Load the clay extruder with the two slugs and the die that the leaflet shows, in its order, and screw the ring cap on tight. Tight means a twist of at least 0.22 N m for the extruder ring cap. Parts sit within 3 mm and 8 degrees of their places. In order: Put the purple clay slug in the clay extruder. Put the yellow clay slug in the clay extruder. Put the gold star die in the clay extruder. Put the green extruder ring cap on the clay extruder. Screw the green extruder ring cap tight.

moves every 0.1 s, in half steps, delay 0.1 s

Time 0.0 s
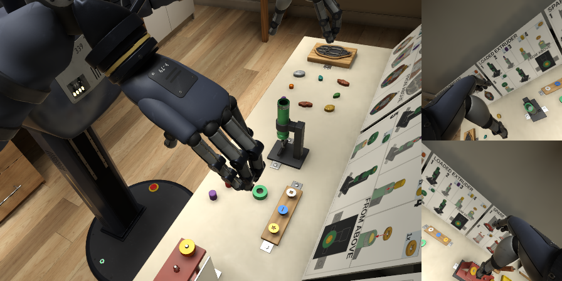C546 R489575320500600500589500455096t515488623i521606624m504606625r487607622l472604602e405565297 L533589407500600500411500545096t515512623i521394624m504394625r487393622l472396602e502578489

hold
Lm500502500
Li498500500m500519499r500511501l500502501
Li496500500m500544485r500542494l502524507
Li495500500m501554462r502563467l506554496
Lm502540457r503550448l507560468
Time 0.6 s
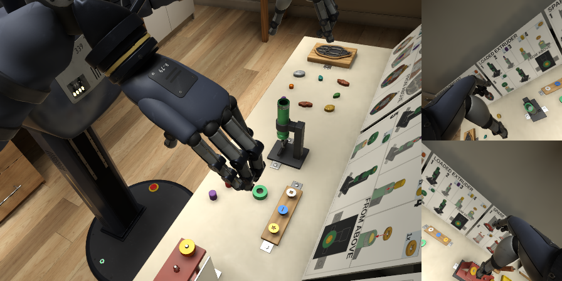C546 R489575320500600500589500455096t515488623i521606624m504606625r487607622l472604602e405565297 L533589407500600500411500545085t515512623i518395624m504429617r487424619l473412608e502578489

Li498500500m502517470l505537455
Lm501504488l501510466
Lm500501494l500500486
Lt500499500i500501500m500500495r500499495l500499494
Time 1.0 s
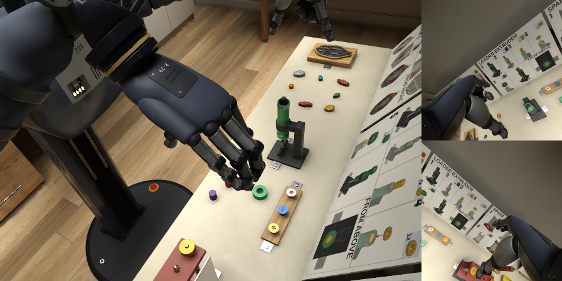C546 R489575320500600500589500455096t515488623i521606624m504606625r487607622l472604602e405565297 L532589407500600500411500545072t515512623i515395624m506457578r490461571l479462564e502578489

L491510492500504500500t500491501i500509501
L475528481500508500500t500486501i500512501
L459550470500514500500t500486499i500515495
L447566459500520500500t500488493i500514489
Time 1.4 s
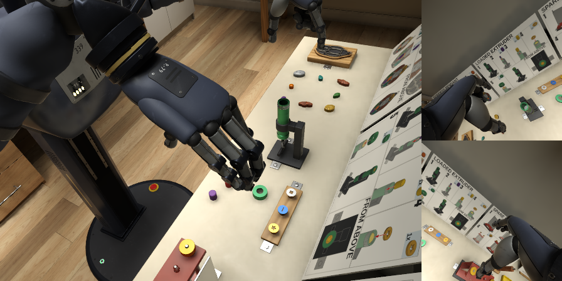C546 R489575320500600500589500455096t515488623i521606624m504606625r487607622l472604602e405565297 L529592404500600500412500548055t515501624i515406625m506457574r490460566l479461560e502579489

L440574454500524500500t500487485i500514483
L436576451500524500500t501490485i501511488
L436578451500524500500t501489489i501510494
L434578451500524502500t501493497i500499500e502534476
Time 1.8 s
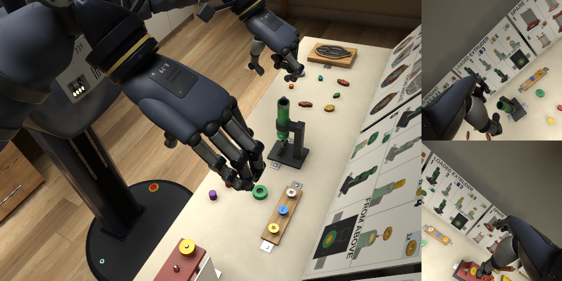C546 R489575320500600500589500455096t515488623i521606624m504606625r487607622l472604602e405565297 L516608394501600500422500563030t516485609i516425608m506457574r490460566l479461560e503587486

L434578453500524502500t500494498i501503499m500500499r500500499l500500499
L436576453498524500500i501505500m500500501r499500500
L436578453500524500500t500498499i500505500m500500501r499500500
L436578451500524500500t500499500i500503500r500500501
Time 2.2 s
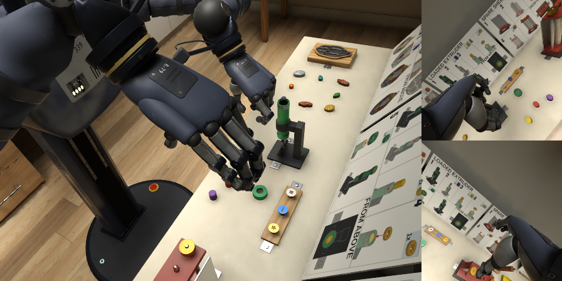C546 R489575320500600500589500455096t515488623i521606624m504606625r487607622l472604602e405565296 L502625384500600500434500576020t516478606i517430608m506457574r490460566l478461559e503595481

L436578451500524500500t500499500l501500501
L436576451498522500500t500497499i501505498m500500499r500500499l501500500e495540460
L438574454498522500500t501491497i502510496m500500497r500500497l500500498
L441570456500522500500t500498500i500502500m500500499r500500499l500500499
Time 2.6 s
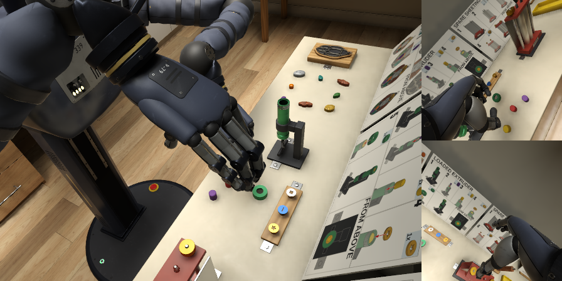C546 R489575320500600500589500455096t515488623i521606624m504606625r487607622l472604602e405565297 L489642373500600500448500586015t516475606i518434607m506457574r490460566l479461559e502604472

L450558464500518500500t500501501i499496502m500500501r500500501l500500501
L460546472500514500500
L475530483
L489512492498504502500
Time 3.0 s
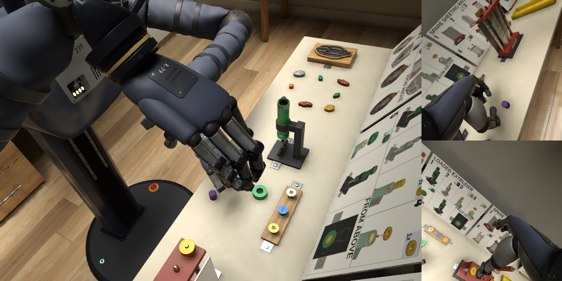C546 R489575320500600500589500455096t515488623i521606624m504606625r487607622l472604602e405565297 L478653366500600501460500592015t517474606i517432608m506457574r490460566l479461559e500611464

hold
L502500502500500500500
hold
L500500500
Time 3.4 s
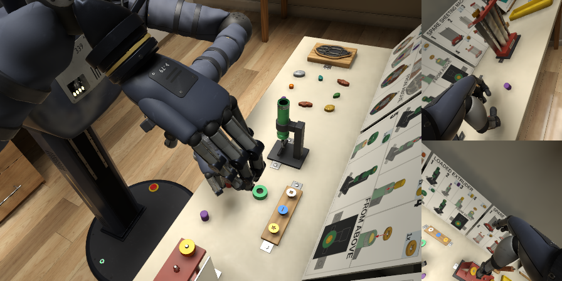C546 R489575320500600500589500455096t515488623i521606624m504606625r487607622l472604602e405565297 L478654366500600500460500592015t517474606i517432608m506457574r490460566l479461560e500613463

hold
L496500489
L490500476
L485500461
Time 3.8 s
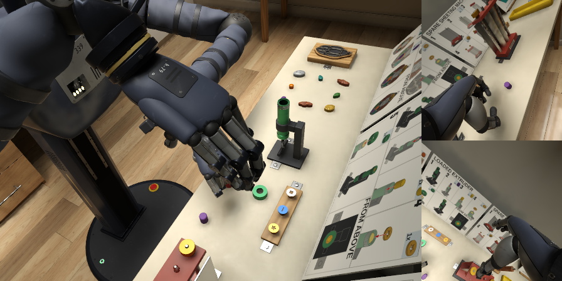C546 R489575320500600500589500455096t515488623i521606624m504606625r487607622l472604602e405565297 L478654364500600500460500592015t517474606i517432608m506457574r490460566l479461560e500613462

L481500452
L480500454
L485500461e492496458
L491500474e495494473
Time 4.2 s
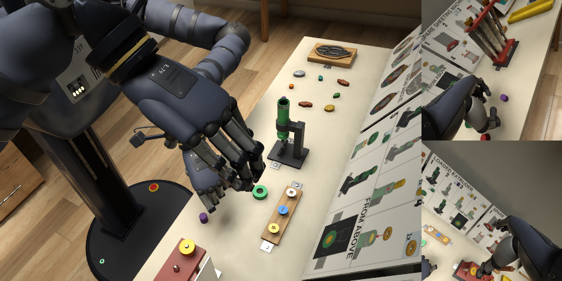C546 R489575320500600500589500455096t515488623i521606624m504606625r487607622l472604602e405565297 L474655355500600500460500592015t517474606i517432608m506457574r490460566l479461560e498614452

hold
hold
hold
L500502500
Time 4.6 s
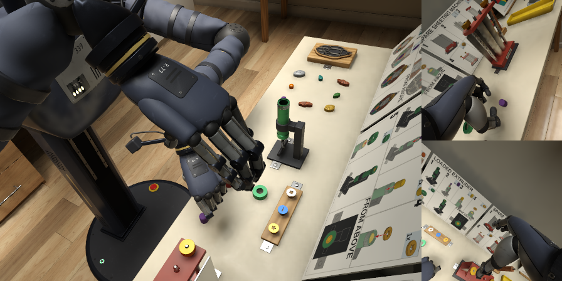C546 R489575320500600500589500455096t515488623i521606624m504606625r487607622l472604602e405565297 L473655352500600500460500592015t517474606i517432608m506457574r490460566l479461560e497613449

L499518494
L496534489
L498544491
L497546495
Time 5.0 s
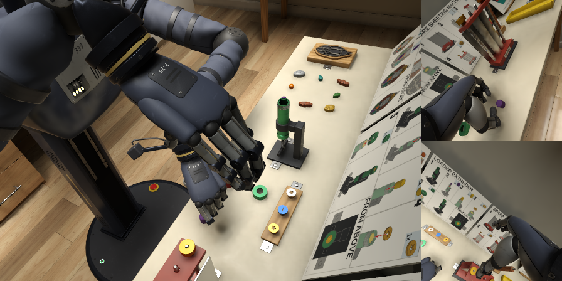C546 R489575320500600500589500455096t515488623i521606624m504606625r487607622l472604602e405565297 L472659351500600500460500592015t517474606i517432608m506457574r490460566l479461560e496615448

L498538500
L498528500
L500514500
hold
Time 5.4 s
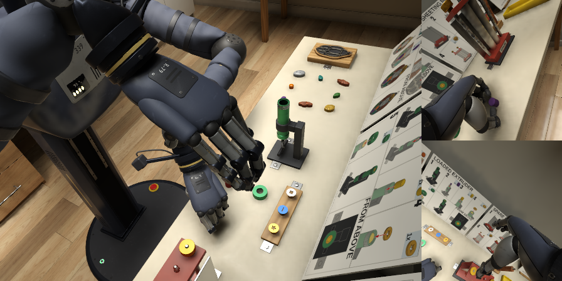C546 R489575320500600500589500455096t515488623i521606624m504606625r487607622l472604602e405565297 L472667351500600500460500592015t517474606i517432608m506457574r490460566l479461560e494619448

hold
Lt501495500i501505500
hold
Li501505500
Li500505500
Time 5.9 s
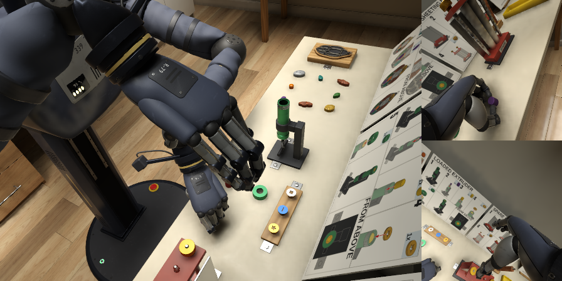C546 R489575320500600500589500455096t515488623i521606624m504606625r487607622l472604602e405565297 L472667351500600500460500592009t518470606i518436608m506457574r490460566l479461560e494620448

Lt500499500i500505500
Li500501500
Lt500500499i500502498r500500499l500500499
Lt500497498i501504497m500500497r500500497l500500497
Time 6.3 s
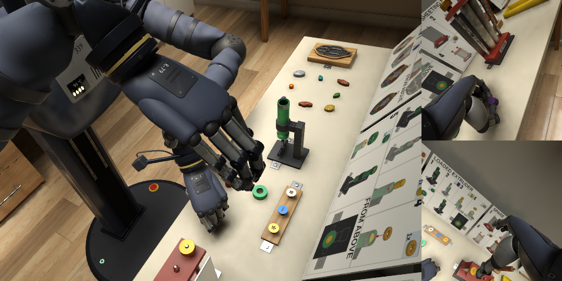C546 R489575320500600500589500455096t515488623i521606624m504606625r487607622l472604602e405565297 L472667351500600500460500592007t518470606i518439608m506457574r490460566l479461560e494620448

Lt500495498i501506497l501500497
Lm500500497r500500497
Lt500494498i501507498m500500497r500500497l501499498
Lm500500497l501499498
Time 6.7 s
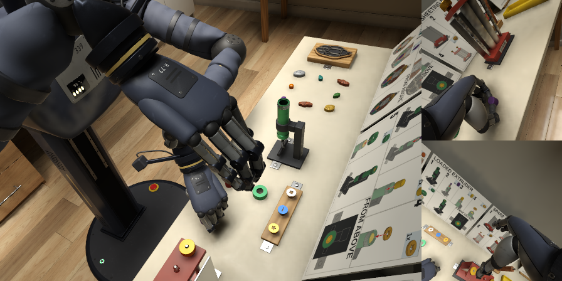C546 R489575320500600500589500455096t515488623i521606624m504606625r487607622l472604602e405565297 L472667351500600500460500592005t518468606i518440607m506457571r490460563l479461556e494620448

Lt501493497i502508496m500500497r500500497l500500498
Li502509496m500500497r500500497l500500498
Lm500500497l500500498
L502488502m500500497r500499498l500499498
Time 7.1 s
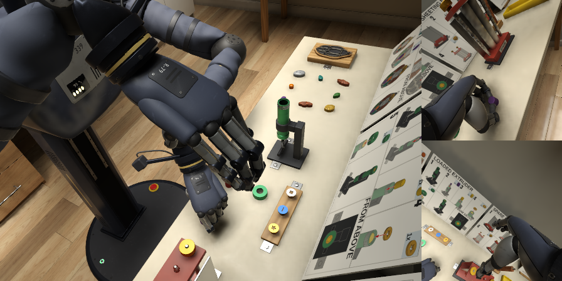C546 R489575320500600500589500455096t515488623i521606624m504606625r487607622l472604602e405565297 L472667351500600500460500592005t518468606i519440608m506457567r490460559l479460554e494620448

L505464505m500500497r500499498l500499498
L517440516e520464514
L533422531m500499499r500499499l500499499e527450530
L545416541e528450544
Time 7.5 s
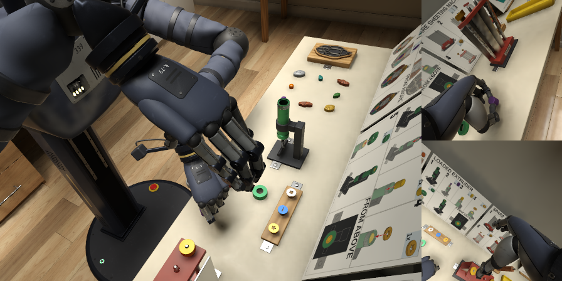C546 R489575320500600500589500455096t515488623i521606624m504606625r487607622l472604602e405565297 L475658353500600500460500592005t518468606i519440608m506456563r490459557l478459551e496616449

L550414546e525450550
L554416547m500499499r499499499e523450553
L554416547e519450552
L554420549
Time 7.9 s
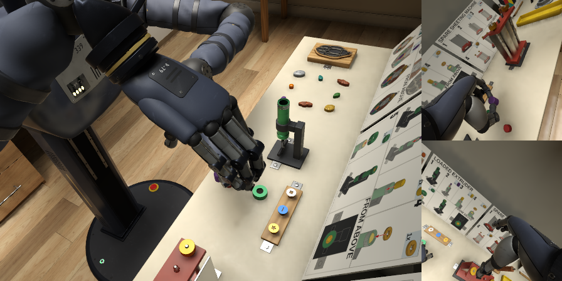C546 R489575320500600500589500455096t515488623i521606624m504606625r487607622l472604602e405565297 L486640363500600500460500592005t518468606i519440608m506455563r490458556l478458551e502605460

L557422552
L565430557
L570438562
L571448564
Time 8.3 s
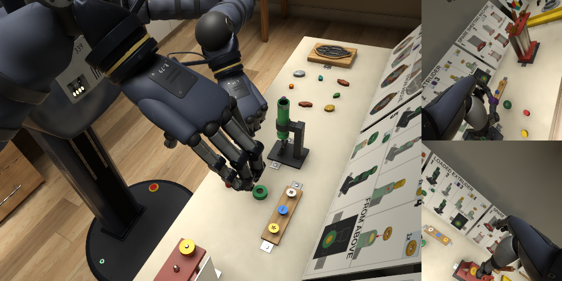C546 R489575320500600500589500455096t515488623i521606624m504606625r487607622l472604602e405565297 L499624374500600500460500592005t518468606i519440608m506455562r490458556l478458551e504596472

L575456565
L575466565
L571472564e490486553
L561478556e491486545
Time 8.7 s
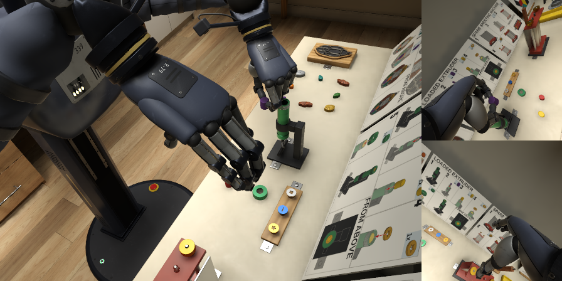C546 R489575320500600500589500455096t515488623i521606624m504606625r487607622l472604602e405565297 L515615388500600500460500592005t518468606i519440608m506455562r490458556l478458551e503593485

L549484544e492490533
L533490529
hold
L502502502
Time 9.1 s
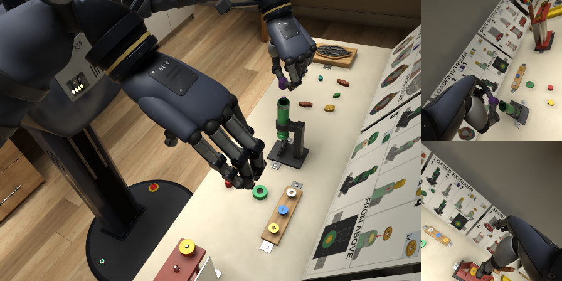C546 R489575320500600500589500455096t515488623i521606624m504606625r487607622l472604602e405564296 L524612396500600500460500592005t518468606i519440608m506455562r490458556l478458551e501590493

hold
hold
L500514502
L502530502
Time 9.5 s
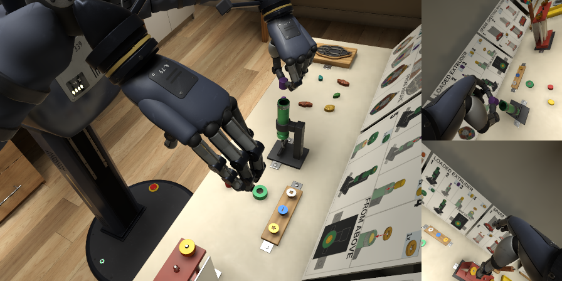C546 R489575320500600500589500455096t515488623i521606624m504606625r487607622l472604602e405565296 L524612396500600500460500592005t518468606i519440608m506455562r490458556l478458551e501590493

L502540502
L500542500
L500538500
L500532500
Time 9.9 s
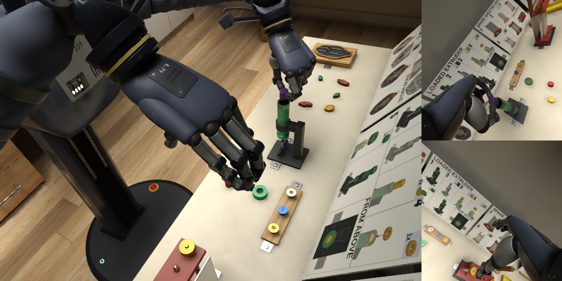C546 R489575320500600500589500455096t515488623i521606624m504606625r487607622l472604602e405565296 L524621397500600500460500592005t518468606i519440608m506455562r490458556l478458551e500594494

L500524500
L498516500
hold
L500504500
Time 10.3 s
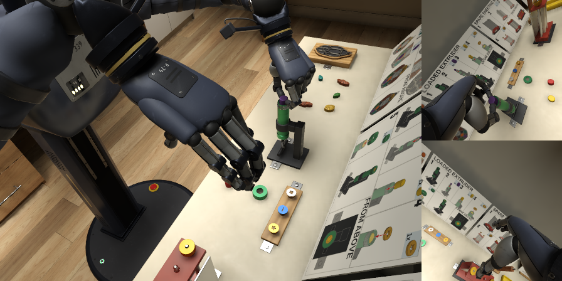C546 R489575320500600500589500455096t515488623i521606624m504606625r487607622l472604602e405565296 L524625397500600500460500592006t518468606i519440608m506455562r490458556l478458551e500596495

L500504500
hold
Lt501495498i501507497r500499500
L500502500t500498499i500502499
L500500500t500501500i500499500r500501500
Lt500502500i500498500r500501500
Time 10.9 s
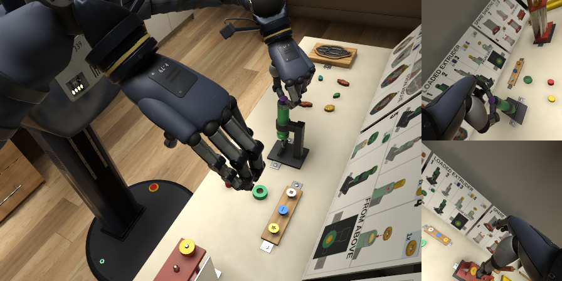C546 R489575320500600500589500455096t515488623i521606624m504606625r487607622l472604602e405565296 L524625397500600500460500592006t518468606i519440608m506455562r490458556l478458551e500596495

L498496500t500504501i500497500
L488482498t500505500i500496500
L473470493t499506500i499493500m500501505r500501504l501502502
L442480485t499503500i499495500m500502507l501503503
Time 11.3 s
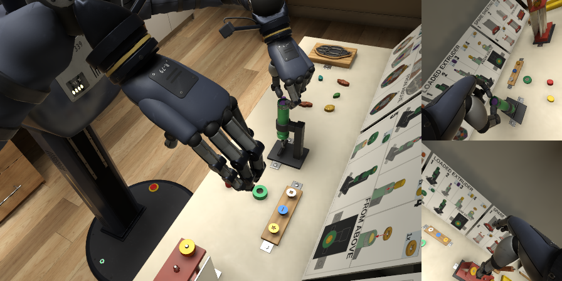C546 R489575320500600500589500455096t515488623i521606624m504606625r487607622l472604602e405565296 L523623397500600500460500592012t518472607i519436608m506455562r490459556l478458551e500596495

L417504478t499501500m500501508r500501507l500501504
L417538478m500500506l500501504
L430568483m500500505r500500504e497528493
L443588487r500500502e494536499
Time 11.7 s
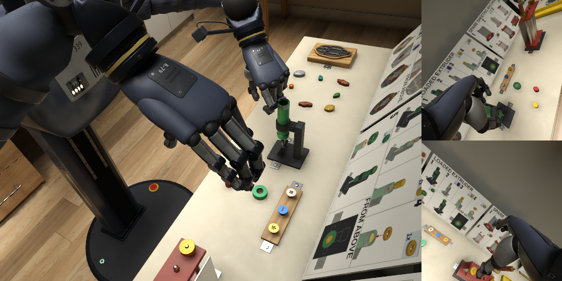C546 R489575320500600500589500455096t515488623i521606624m504606625r487607622l472604602e405565296 L509624393500600500460500592016t517475607i518431608m506456571r490460563l478461556e500597493

L451594489r500500502l501500502
L455590489
L459580490
L469566492l500500501
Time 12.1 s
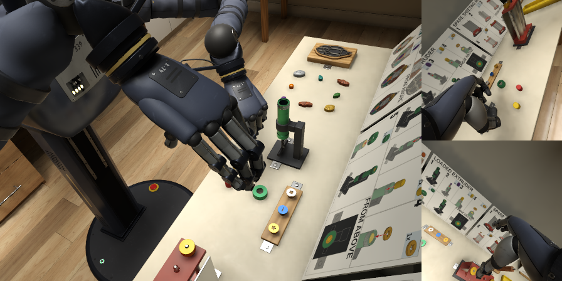C546 R489575320500600500589500455096t515488623i521606624m504606625r487607622l472604602e405565296 L497643390500600500460500592016t517475607i518431608m506457574r490460566l479461558e499606492

L476550496
L486528497
hold
hold
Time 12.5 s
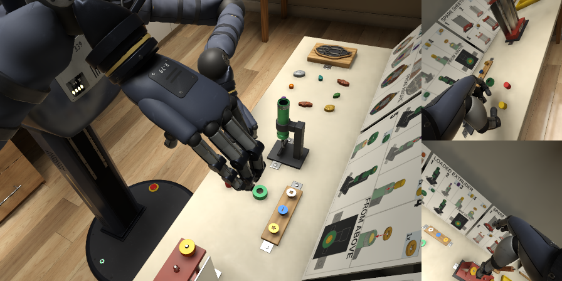C546 R489575320500600500589500455096t515488623i521606624m504606625r487607622l472604602e405565296 L492654389500600500460500592016t517475607i518431608m506457574r490460566l479461559e497612491

hold
L500518500
L500538500
L498548500
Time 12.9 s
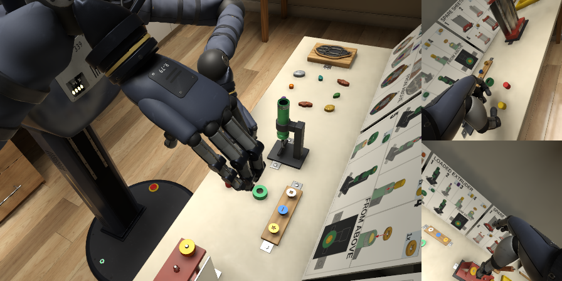C546 R489575320500600500589500455096t515488623i521606624m504606625r487607622l472604602e405565296 L492656389500600500460500592016t517475607i518431608m506457574r490460566l479461559e497613491

L498546500
L500538500
L500526500
L500512500
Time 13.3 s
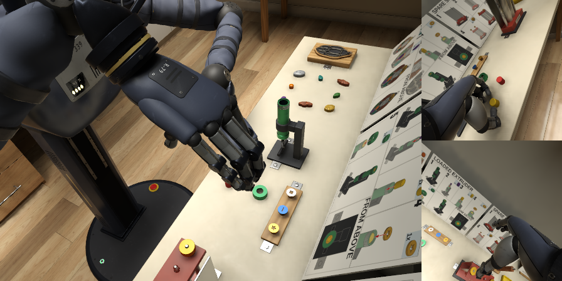C546 R489575320500600500589500455096t515488623i521606624m504606625r487607622l472604602e405565296 L492665389500600500460500592016t517475607i518431608m506457574r490460566l479461559e495617491

hold
L500500500
Lt500496500i500505500
Lt500495500
Li500506500
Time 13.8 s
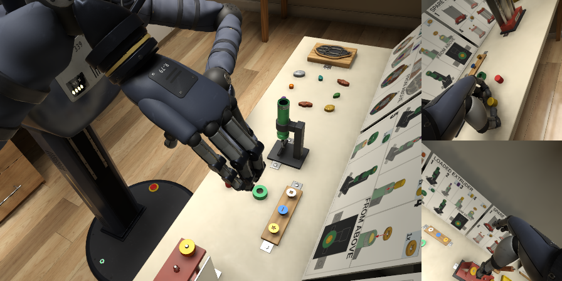C546 R489575320500600500589500455096t515488623i521606624m504606625r487607622l472604602e405565296 L492667389500600500460500592015t517474607i518432608m506457574r490460566l479461559e494618491

Li500506500
Lt501498500i501506500
Li501506500
Lt500500499i500502498
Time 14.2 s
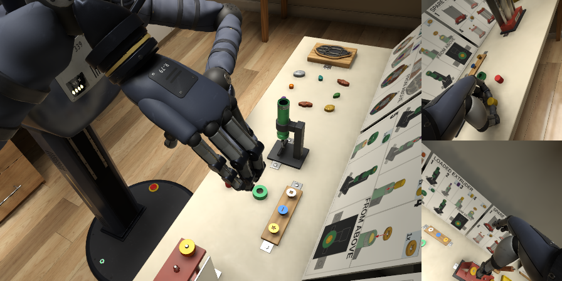C546 R489575320500600500589500455096t515488623i521606624m504606625r487607622l472604602e405565296 L492667389500600500460500592007t517470607i518439609m506457574r490460566l479461559e494618491

Lt500497497i501504496m500500498r500499498l500499498
Lt500493496i501506495m500500497r500500497l501500497
Li501506497m500500497r500500497l501499497
Lt500493498i501509497m500500497r500500497l501499498
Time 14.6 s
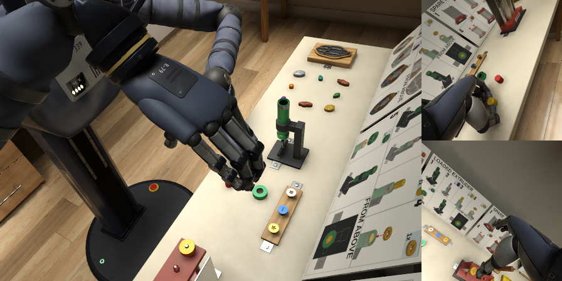C546 R489575320500600500589500455096t515488623i521606624m504606625r487607622l472604602e405565296 L492667389500600500460500592006t518469606i518440607m506457572r490460564l479461557e494618491

Lm500500497r500500497l501499498
Lt500494497i502509496m500500497r500500497l500500498
hold
Li502509495m500500497r500499497l500500498
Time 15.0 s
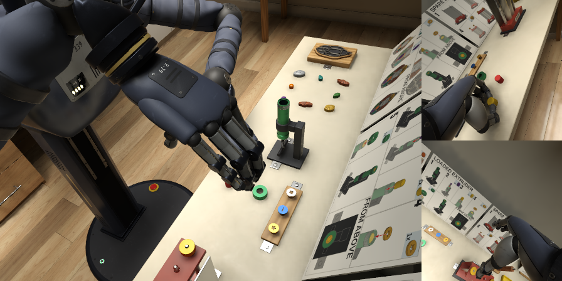C546 R489575320500600500589500455096t515488623i521606624m504606625r487607622l472604602e405565296 L492667389500600500460500592005t518468607i518440609m507457568r490460561l479460554e494618491

L500496500e504492499
L500474500m500500497r500499497l500499498e508482500
L504448501e511474498
L510420502e516460503
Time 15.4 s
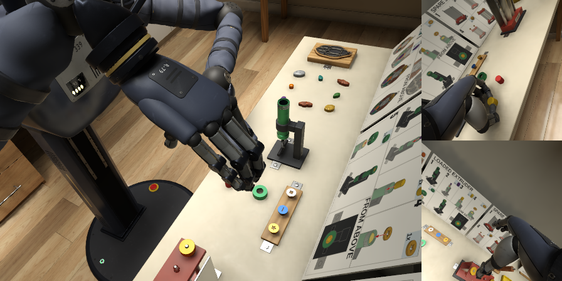C546 R489575320500600500589500455096t515488623i521606624m504606625r487607622l472604602e405565296 L492665389500600500460500592005t518468607i518440609m507456565r490459558l479460552e495616491

L515402505m500499498r500499499l500499499
L519394506
L521392506
L529394508
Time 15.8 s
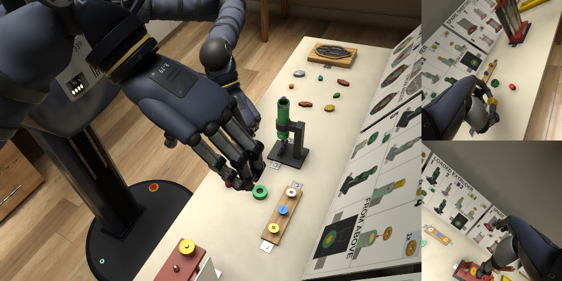C546 R489575320500600500589500455096t515488623i521606624m504606625r487607622l472604602e405565296 L495645389500600500460500592006t518468607i518440609m507456563r490458556l478458551e498607491

L541400510
L557410513
L572420518
L580436519
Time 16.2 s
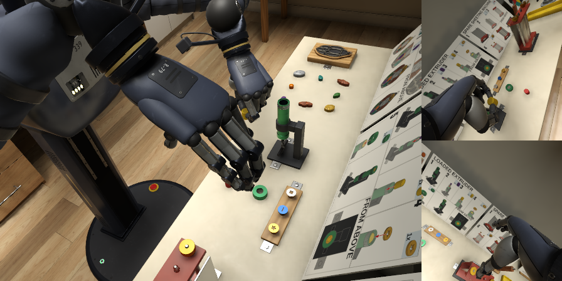C546 R489575320500600500589500455096t515488623i521606624m504606625r487607622l472604602e405565296 L504624391500600500460500592006t518468606i518440609m507455563r490458556l478458551e501597491

L580454519e500474508
L568470517
L552480514
L529490508
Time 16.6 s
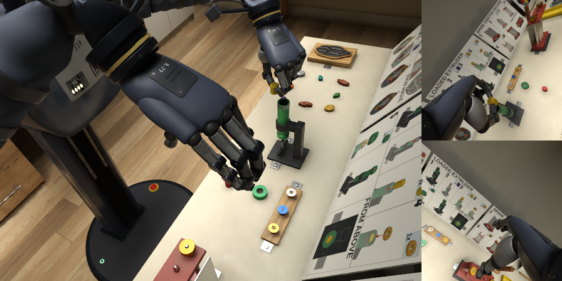C546 R489575320500600500589500455096t515488623i521606624m504606625r487607622l472604602e405564296 L520613395500600500460500592006t518468606i518440609m507455563r490458556l478458551e501591493

L509496504
hold
hold
Re504506503 L498520500e502518500
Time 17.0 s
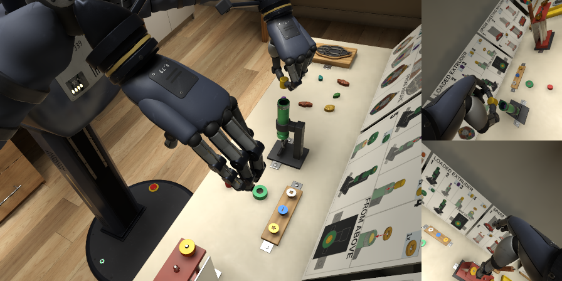C546 R489575320500600500589500455096t515488623i521606624m504606625r487607622l472604602e405565296 L524612396500600500460500592006t518468606i518440609m507455563r490458556l478458551e501591493

L498542500e497528506
L500550500e497524506
L500542500
L498536500
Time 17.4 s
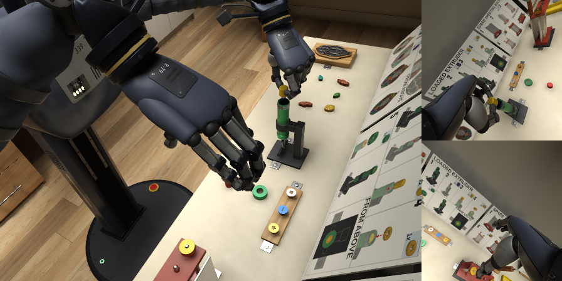C546 R489575320500600500589500455096t515488623i521606624m504606625r487607622l472604602e405565297 L524619396500600500460500592006t518468606i518440609m507455563r490458556l478458551e500595494

L498526500
L500514500
hold
hold
